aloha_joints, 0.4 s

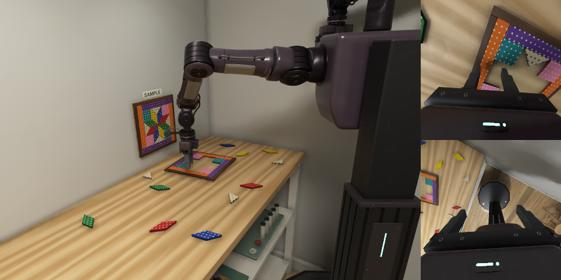R joints 164 12 -109 109 -57 68 -164, 306 27 471, 0 0 -100, 0 -100 0, 110. L joints 52 103 -89 91 -53 7 -16, 251 616 44, 0 0 -100, 99 -10 0, 44. Torso joints 764. Base. Camera -807 433 528, 94 8 -33, 7 -100 -4
[0.902, 1.800, -1.550, 1.582, -0.932, 0.128, -0.277, 0.40, 2.870, 0.203, -1.895, 1.895, -0.990, 1.183, -2.861, 1.00, 0.764, 0.000, 0.000, 0.000]

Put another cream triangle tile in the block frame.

[0.982, 2.007, -1.723, 1.900, -0.847, 0.021, 0.314, 0.40, 2.868, 0.200, -1.897, 1.892, -0.989, 1.181, -2.862, 1.00, 0.764, 0.000, 0.000, 0.000]
